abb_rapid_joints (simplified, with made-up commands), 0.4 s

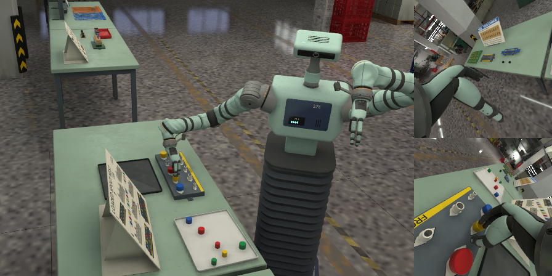R joints -29 38 44 103 113 -96 -33, 207 -538 59, 2 0 -100, 86 51 2, 29, tips 13 16 105, 18 58 104, 3 59 104. L joints 119 58 -77 91 121 -103 91, 521 125 484, 0 0 -100, -100 0 0, 81, tips 13 10 103, 18 -89 104, 3 -90 105. Torso joints 297. Base. Camera 1806 -103 1056, -88 -16 -44, -20 98 4
T_ROB_R: MoveAbsJ [-28.6,37.9,44.1,103.0,112.9,-96.2,-33.2], v10, fine, tool0;
T_ROB_R: g_MoveTo 29.5;
T_ROB_R: Set_thumb [12.7,16.4,104.6];
T_ROB_R: Set_index [17.6,58.4,104.0];
T_ROB_R: Set_middle [3.0,58.6,103.6];
T_ROB_L: MoveAbsJ [119.1,58.4,-76.7,90.6,120.6,-102.6,91.3], v10, fine, tool0;
T_ROB_L: g_MoveTo 80.6;
T_ROB_L: Set_thumb [12.7,10.3,103.3];
T_ROB_L: Set_index [17.8,-89.0,104.3];
T_ROB_L: Set_middle [3.5,-89.5,105.2];
Set_torso [297.5];
Set_base [0.0,0.0,0.0];

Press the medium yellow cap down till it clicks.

T_ROB_R: MoveAbsJ [-28.4,37.8,43.3,102.5,111.8,-96.2,-33.3], v10, fine, tool0;
T_ROB_R: g_MoveTo 44.2;
T_ROB_R: Set_thumb [12.7,11.4,104.5];
T_ROB_R: Set_index [17.3,72.6,105.9];
T_ROB_R: Set_middle [4.4,72.8,106.5];
T_ROB_L: MoveAbsJ [119.3,58.0,-76.7,90.1,120.8,-102.8,91.2], v10, fine, tool0;
Set_base [0.1,0.0,0.0];
